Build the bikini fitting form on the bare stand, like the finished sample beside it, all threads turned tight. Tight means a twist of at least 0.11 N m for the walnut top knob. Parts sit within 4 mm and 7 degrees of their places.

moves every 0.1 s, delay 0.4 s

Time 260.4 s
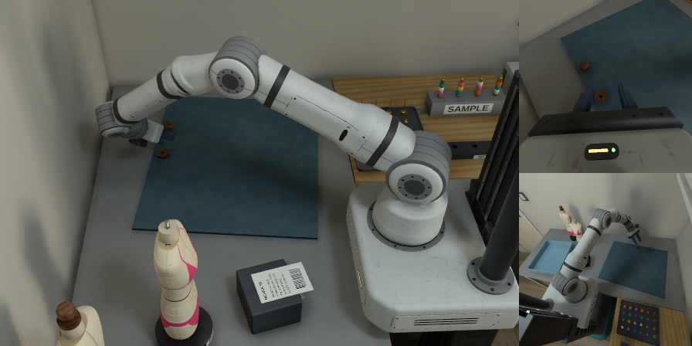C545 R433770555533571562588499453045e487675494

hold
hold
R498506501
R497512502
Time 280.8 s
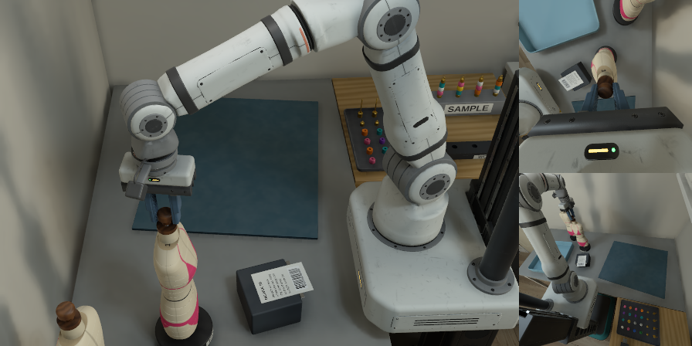C545 R457701420501600500402501520026e541620452

hold
hold
R500500500500500500500
hold
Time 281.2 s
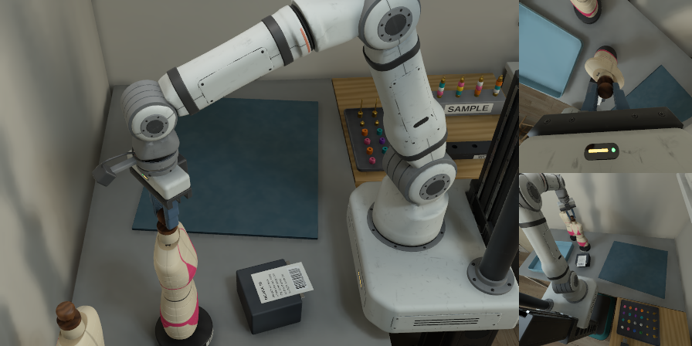C545 R457701420500600500438500578026e541620452

hold
hold
R500500500500500500510
R500500501500500500509
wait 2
R500499500500498500500
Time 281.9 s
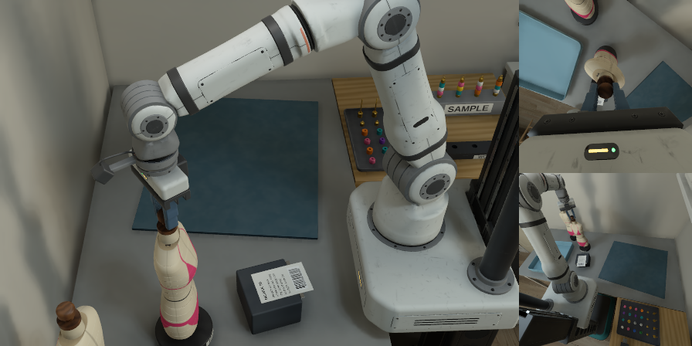C545 R457701420500600500441500581026e541620452

R500499500500481500500
R500498500500459500500
R500499500500445500500
R500499500500442500500
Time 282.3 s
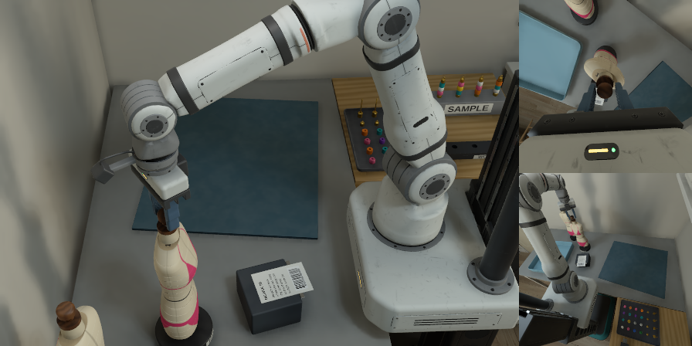C545 R457701420500600500441500581035e541620452

R500500500500442500500
R500500500500442500500
R500500500499442500500
R500500500499442500500
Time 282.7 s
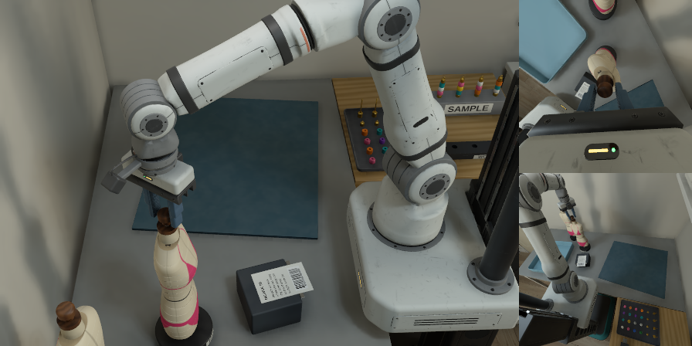C545 R457701420500600500410500545035e541620452

R500500500500442500500
R500500500500442500500
R500500500500442500500
R500500501500443500500
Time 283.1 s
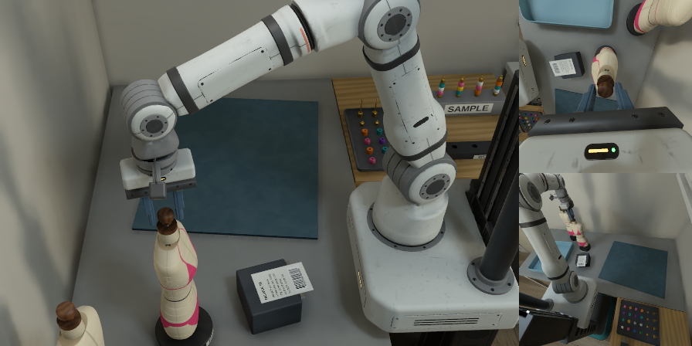C545 R457701420500600500406500465035e541620452

R501499500500442500500
R501499500500442500500
R500500500500442500500
R500500500500442500500
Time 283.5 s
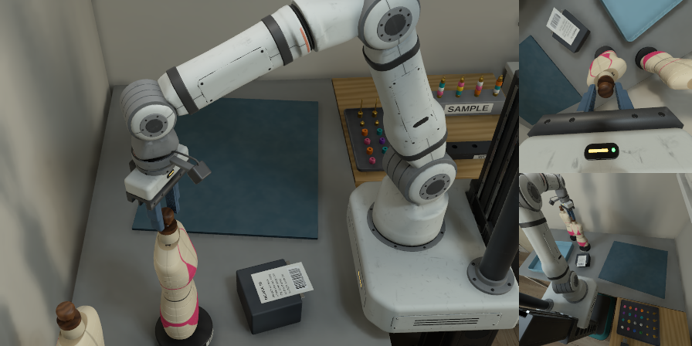C545 R457701420500600500461500408035e541620452

R500500500500442500500
R500500500500442500500
R500500500500442500500
R500500500500442500500
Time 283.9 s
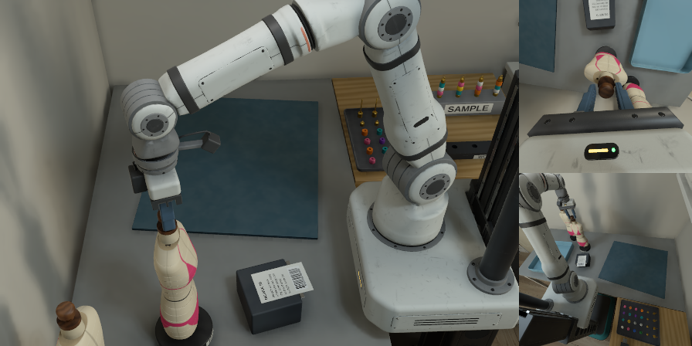C545 R457701420500600500541500409035e541620452

R500500500500442500500
R500500500500442500500
R500500500500442500500
R500500500500442500500
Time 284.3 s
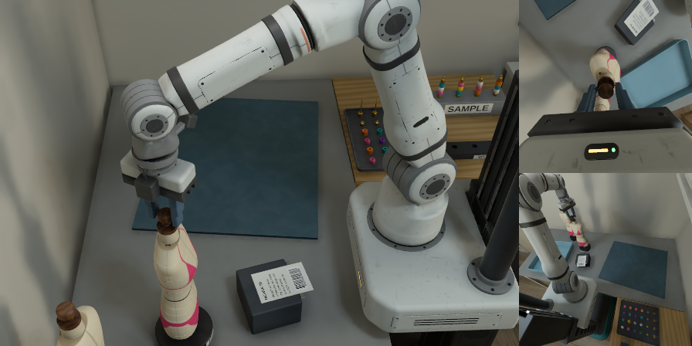C545 R457701420500600500595500467035e541620452

R501500500499442500500
R501499500499442500500
R500499500500442500500
R500500500500444500500
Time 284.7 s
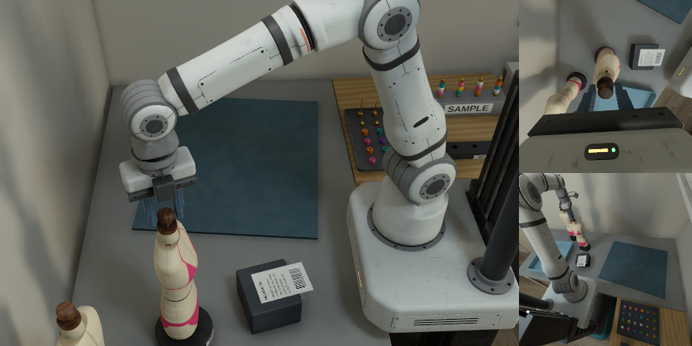C545 R457701420500600500588500547035e541620452

R500501500500461500500
R500500500500482500500
hold
R500500500500500500480
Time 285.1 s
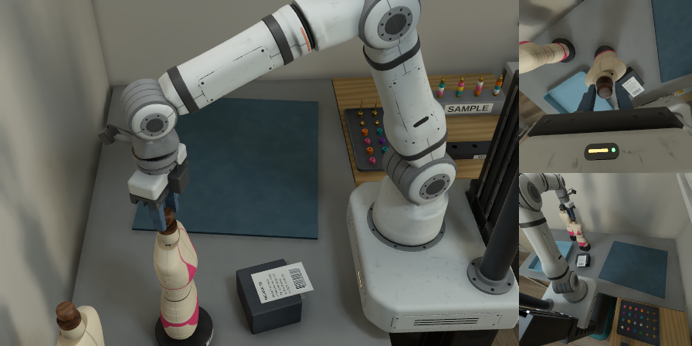C545 R457701420500600500526500597035e541620452

hold
hold
hold
hold
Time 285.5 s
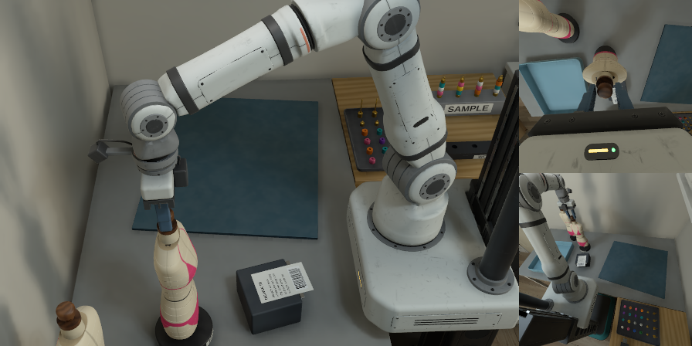C545 R457701420500600500491500600035e541620452

hold
R500499501500523500500
R500500501500546500500
R500500501500558500500
R500500501500558500500
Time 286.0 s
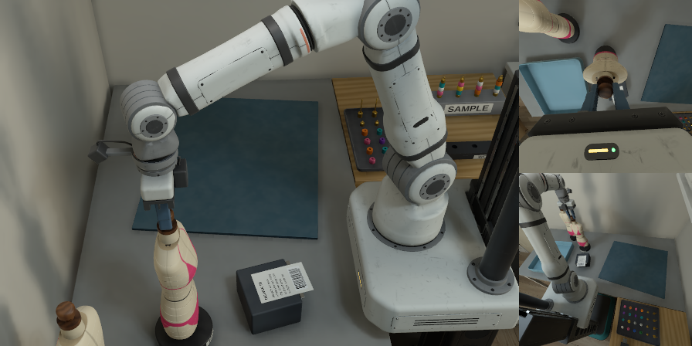C545 R457701420500600500491500600026e541620452

R500500501500558500500
R500499501500558500500
R500499501500558500500
R500499501500558500500
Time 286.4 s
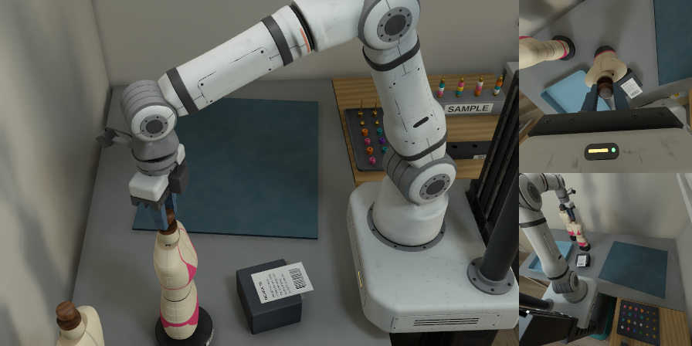C545 R457701420500600500540500591026e541620452

R500499501501558500500
R500500501501558500500
R500500501500558500500
R500500501500558500500
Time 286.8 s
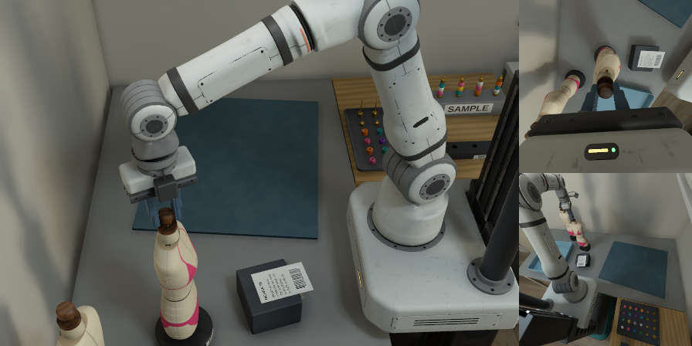C545 R457701420500600500594500533026e541620452

R500500501500558500500
R500500501500558500500
R500500501500558500500
R500500501500558499500
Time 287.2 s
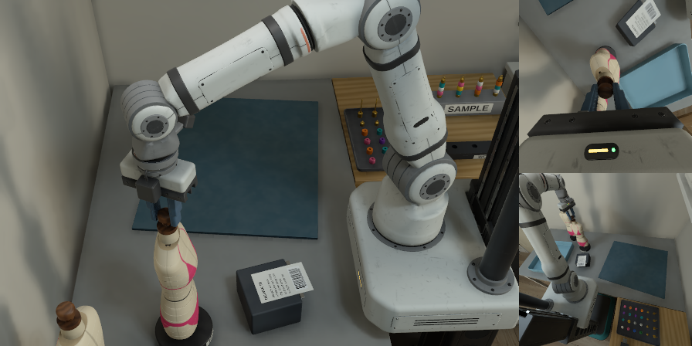C545 R457701420500600500589500454026e541620452

R500500501500558499500
R500499501500558500500
R500499501501558500500
R500500501500558500500
